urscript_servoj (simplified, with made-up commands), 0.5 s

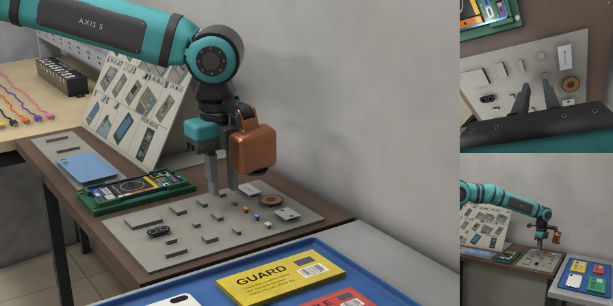R joints 52 14 94 0 72 53, 510 -574 49, 0 1 -100, 97 -26 0, 26. Camera -235 -1386 504, 64 68 -34, 71 -70 -6
servoj([0.9085, 0.2515, 1.6366, 0.0065, 1.2565, 0.9228])
rq_move(195)

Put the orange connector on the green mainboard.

servoj([0.9267, 0.3149, 1.5776, -0.0007, 1.2439, 0.9069])
